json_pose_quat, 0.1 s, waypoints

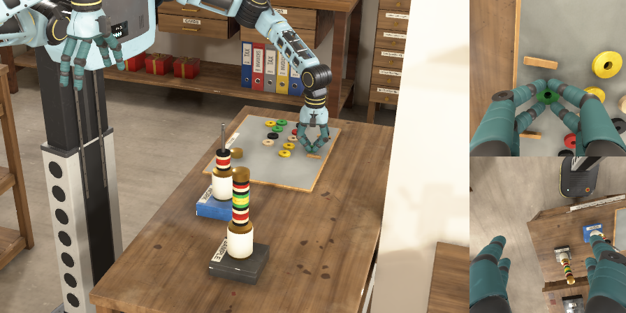R 343 -379 452, 0 0 -100, 0 100 0, 112, tips 19 -66 131, 19 66 131, -19 66 131, -19 -66 131. L 531 328 27, 0 0 -100, -93 -38 0, 0, tips 20 7 129, 19 -9 129, -19 -11 129, -19 12 130. Base. Camera 1265 -1345 953, -45 76 -47, 85 52 1
{"right": {"position": [0.343, -0.379, 0.452], "rotation": [0.001, 0.000, -1.000, 0.000], "gripper": 0.112, "thumb": [0.019, -0.066, 0.131], "index": [0.019, 0.066, 0.131], "middle": [-0.019, 0.066, 0.131], "ring": [-0.019, -0.066, 0.131]}, "left": {"position": [0.531, 0.328, 0.027], "rotation": [0.001, 0.829, -0.559, 0.000], "gripper": 0.000, "thumb": [0.020, 0.007, 0.129], "index": [0.019, -0.009, 0.129], "middle": [-0.019, -0.011, 0.129], "ring": [-0.019, 0.012, 0.130]}, "base": [0.000, 0.000, 0.000]}

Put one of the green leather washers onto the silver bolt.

{"right": {"position": [0.343, -0.378, 0.452], "rotation": [0.000, 0.000, -1.000, 0.000]}, "left": {"position": [0.531, 0.327, 0.046], "thumb": [0.018, -0.002, 0.124], "index": [0.019, 0.009, 0.119], "middle": [-0.019, 0.008, 0.119], "ring": [-0.019, -0.007, 0.120]}, "base": [0.000, 0.000, -0.001]}
